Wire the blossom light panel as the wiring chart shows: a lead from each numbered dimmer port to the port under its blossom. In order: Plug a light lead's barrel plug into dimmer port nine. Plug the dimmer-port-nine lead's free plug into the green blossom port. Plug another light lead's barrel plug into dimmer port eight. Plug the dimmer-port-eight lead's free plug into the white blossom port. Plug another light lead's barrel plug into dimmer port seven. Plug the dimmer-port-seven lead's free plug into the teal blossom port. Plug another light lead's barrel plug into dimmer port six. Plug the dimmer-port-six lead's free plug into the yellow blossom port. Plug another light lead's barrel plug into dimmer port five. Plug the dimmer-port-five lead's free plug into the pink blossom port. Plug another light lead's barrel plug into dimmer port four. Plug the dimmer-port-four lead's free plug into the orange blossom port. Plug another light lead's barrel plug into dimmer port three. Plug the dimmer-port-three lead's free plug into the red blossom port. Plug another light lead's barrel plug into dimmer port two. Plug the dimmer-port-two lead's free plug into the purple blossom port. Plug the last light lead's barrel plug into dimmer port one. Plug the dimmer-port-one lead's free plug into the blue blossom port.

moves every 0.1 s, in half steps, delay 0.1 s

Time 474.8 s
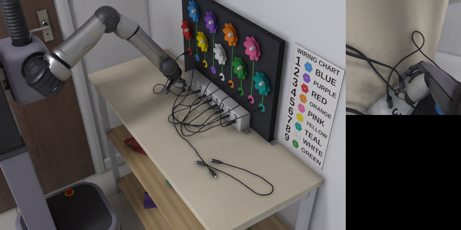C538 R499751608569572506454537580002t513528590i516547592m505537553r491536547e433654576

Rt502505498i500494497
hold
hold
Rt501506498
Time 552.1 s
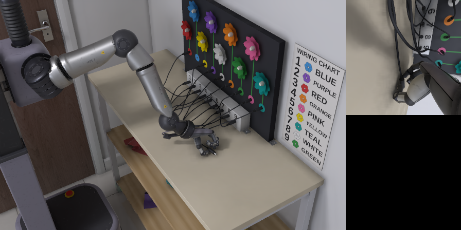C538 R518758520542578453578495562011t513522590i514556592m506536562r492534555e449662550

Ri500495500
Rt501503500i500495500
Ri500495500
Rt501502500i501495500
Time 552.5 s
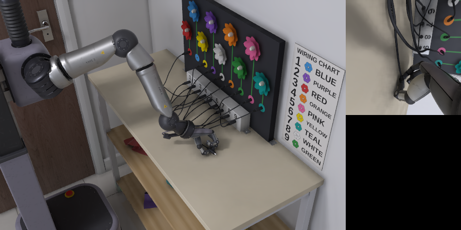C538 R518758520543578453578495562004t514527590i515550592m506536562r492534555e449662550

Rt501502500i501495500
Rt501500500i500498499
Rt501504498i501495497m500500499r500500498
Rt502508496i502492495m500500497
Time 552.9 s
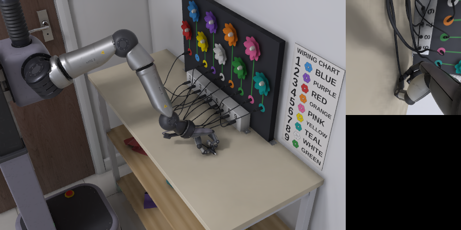C538 R518758520543578453578495562002t514527590i515548591m506536562r492534555e449662549

Rt502509496i502491495r500500497
Rt502510496i502490495m500500497
Ri501490495m500500497r500500498
R496504501r500500498
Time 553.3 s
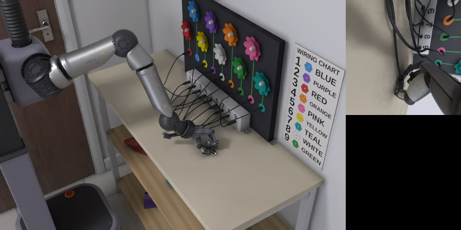C538 R518757520543577453578494562001t514528590i519547591m506536558r492534552e449662549

R496502501m500500497r500500498
R500494500
R500476498m500500498r500500498
R498454500t502509496i501492496m500500498r500500498
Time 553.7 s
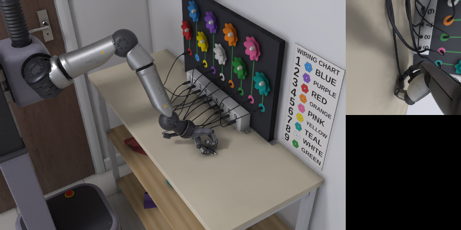C538 R518757520542578453578495562002t514528590i516547591m506536555r492534550e449661549

R496428503t501505498i500495498r500501498
R495406507500498500500t501504498i500496498m500501499
R494386513498494500500m500501499r500501499
R491366523498488502500r500501499
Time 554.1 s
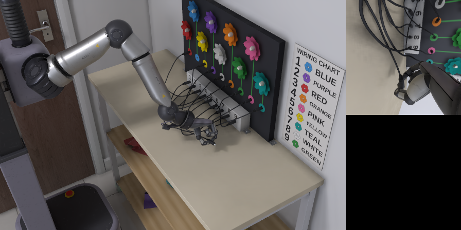C538 R517742521543578454577495563002t515527590i515548592m506537553r492535548e443649548

R481374541497480504500
R469400559493470507500t500506497i501495497
R458440580489460510500t500507497i501494497
R452472595487452510500t501508496i502493496
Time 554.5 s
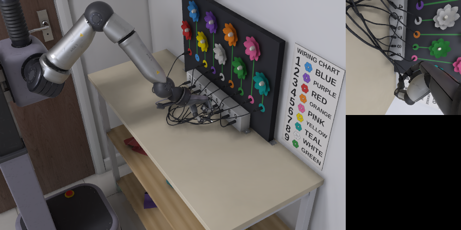C538 R513724530547577458566500575002t515527590i515548592m506538553r492536547e432633544

R448490606487446510500t501509496i502492496
R444498608487444510500t501510495i501491495
R442498609485444508500i500490494
R442500609485444506500
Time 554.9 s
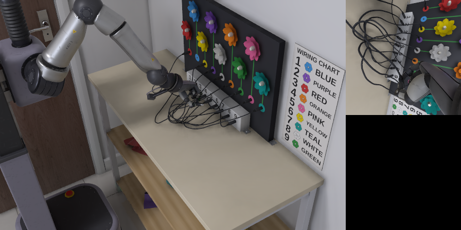C538 R504723549555577468538510592002t514528590i515548592m506538553r492536547e426628544

R442500611484444504500t502510495
R442500611484444504500
R444498608484444502500
R444500606482444502500t501508496i502491495
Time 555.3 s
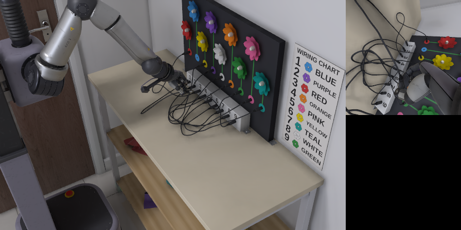C538 R495723568562576481505521598002t514528590i515548592m506538553r492536547e422626547

R442500609484444500500t501510495
R442500609484444498500t501506497i501493496r500501499
R452508609485446496500t501505498i500495497
R470524609485450496500t501504498
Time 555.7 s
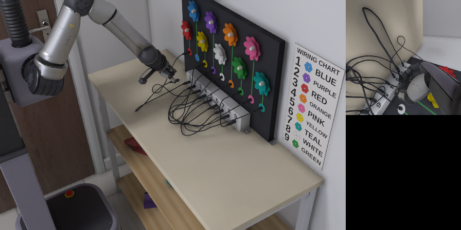C538 R486723587567574495474531591002t514528590i516547592m506538553r492536546e419626554

R498540603487458496500t501505498
R525548594492470497500t501506498i500494497
R545546579496480499500t501507497i501493496
R555532563498488498500t501508496i501492495
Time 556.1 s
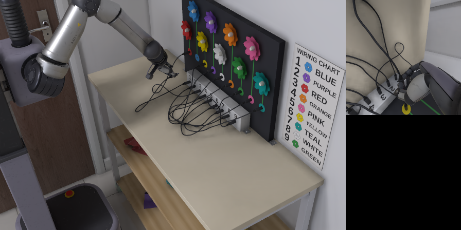C538 R488731604569573504456537582002t514527590i515547592m506538553r492537546e424635566

R552518545t502510496i502491495
R542508529t502511495i502490494
R526502517
Rt501508496i501492495
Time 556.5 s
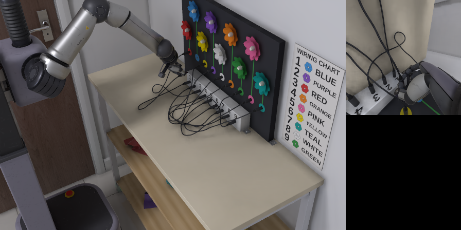C538 R496734611569572506454538581002t515528590i517547592m506538553r492537546e427642571

Rt501505498i500494497
Rt501504498i499496497
hold
Rr500500501
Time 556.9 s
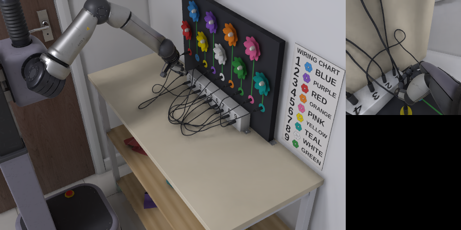C538 R497734611569572506454537581002t515527590i515548592m506538553r492537546e427642572

hold
hold
R504494512
R507490523
R511486539
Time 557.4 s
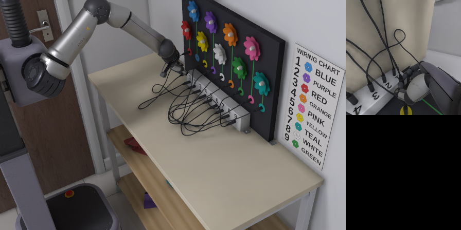C538 R497733612569572506454537581003t515527590i515548591m506538553r492537547e427643573

R513484549e497518523
R516480556500500502500e501522522
R518478558e504524518
R517480554e506526515
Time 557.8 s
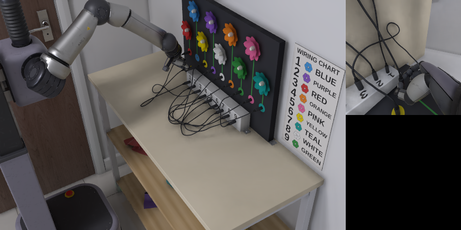C538 R500731620569573506454537581003t515527590i515548591m506538553r492537547e427647577

R516484544e506524513
R514488530t500505498i501494498e506520511
R512494517t500504498i501495498e505518507
R510496511e506514503
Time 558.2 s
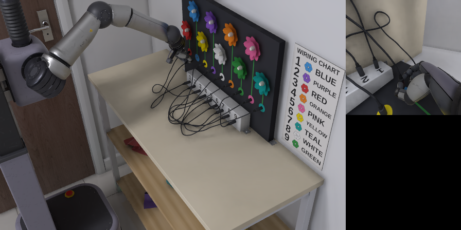C538 R503728627568573506454537581002t515527590i515548592m506538553r492537547e428651579

R509498507e506512503
R507498505e506510503
R507498505e504510501
R505498505e504510501
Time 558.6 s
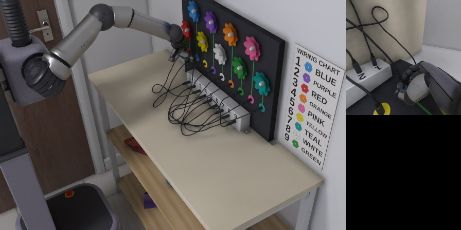C538 R505728629568573506454537581003t515527590i516547592m506538553r492537547e429653580

R504498503498500500500e504508501
hold
R502496502
hold
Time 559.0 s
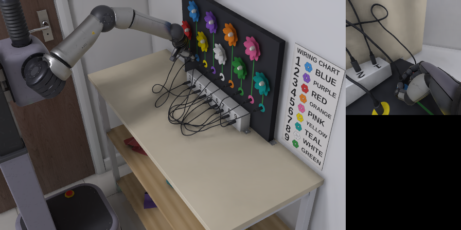C538 R506728629568573505454537580003t515527590i516547592m506538553r492537547e429654580

R500496502
R500496502t500506498i501495497
Rt500507497i501494496
R500496502t500508497i501493496
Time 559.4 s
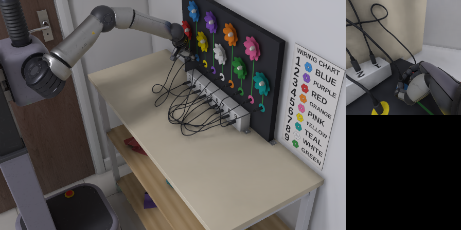C538 R506728629568573505454538580003t515527590i516547592m506538553r492537547e429654580

Rt500509496i501492495
Rt501510496i502491495
Rt501510495i502490494
hold
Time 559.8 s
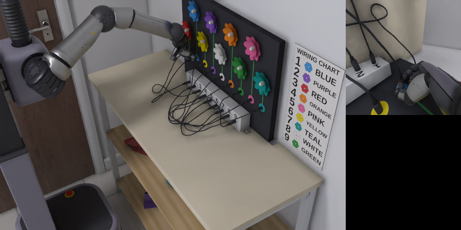C538 R506728629568573505454538580002t515527590i516547592m506538553r492537547e429654580

Rt500510495
hold
hold
hold
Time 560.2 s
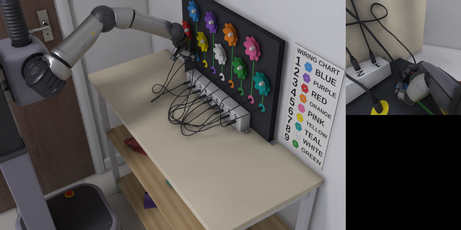C538 R506728629568573505454538580002t515528590i517547592m506538553r492537547e429654580

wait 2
R498498502
Rt501515492i501486491
R500496502t501519490i502483488
R503496504t502520489i503482487
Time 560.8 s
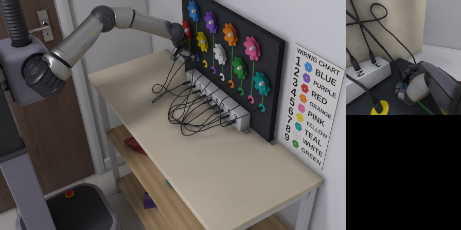C538 R506728629568573505454537580002t515528590i517547592m506538553r492537547e429654580

R506494503
R510496503
R514496500t502520488
R516500500
